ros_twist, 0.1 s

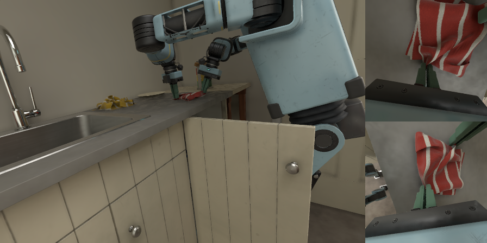R 384 -60 943, 33 21 -92, 94 -4 33, 3. L 498 38 934, -3 -9 -100, -96 28 0, 5. Base. Camera -75 843 1064, 55 -80 -26, -84 -53 -12

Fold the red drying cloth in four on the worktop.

right_twist: {linear: {x: 0.000, y: 0.000, z: 0.000}, angular: {x: 0.00, y: 0.00, z: 0.00}}
right_gripper: {position: 0.001}
left_twist: {linear: {x: 0.000, y: 0.000, z: -0.013}, angular: {x: 0.00, y: 0.00, z: 0.00}}
left_gripper: {position: 0.007}
cmd_vel: {linear: {x: 0.000, y: 0.000}, angular: {z: 0.00}}
